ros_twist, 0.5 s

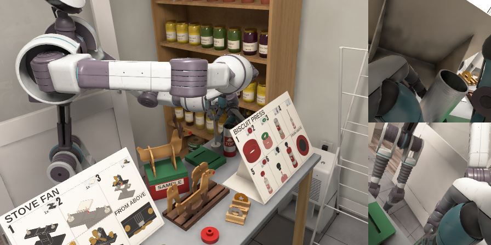R 607 -46 163, -7 3 -100, -86 50 8, 0, tips 20 48 153, 26 70 155, 9 54 86. L 660 -112 67, -60 -59 -54, -70 71 0, 26, tips 21 -28 153, 22 -92 154, 9 -56 78. Base. Camera 333 -1319 840, 9 88 -47, 99 -15 -8

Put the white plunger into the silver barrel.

right_twist: {linear: {x: 0.000, y: 0.000, z: 0.096}, angular: {x: 0.00, y: -0.02, z: 0.06}}
right_gripper: {position: 0.000}
right_thumb: {thumb_x: 0.002, thumb_y: 0.000, thumb_z: 0.000}
right_index: {index_x: 0.000, index_y: 0.000, index_z: 0.000}
right_middle: {middle_x: 0.000, middle_y: 0.001, middle_z: -0.008}
left_twist: {linear: {x: 0.000, y: 0.000, z: 0.000}, angular: {x: 0.00, y: 0.00, z: 0.00}}
left_gripper: {position: 0.011}
left_thumb: {thumb_x: 0.000, thumb_y: 0.000, thumb_z: 0.000}
left_index: {index_x: 0.000, index_y: 0.000, index_z: 0.000}
left_middle: {middle_x: 0.000, middle_y: 0.000, middle_z: 0.000}
cmd_vel: {linear: {x: 0.000, y: 0.000}, angular: {z: 0.000}}
